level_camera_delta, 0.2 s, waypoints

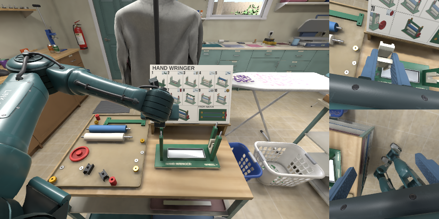R 391 222 90, 0 100 0, 42 0 -91, 110. L -12 315 385, 1 71 70, 100 0 -3, 24. Base. Head 21 36. Camera 578, 0 59 80, 100 0 0

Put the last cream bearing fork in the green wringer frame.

R500500500 L501521499500500500478 B500500500
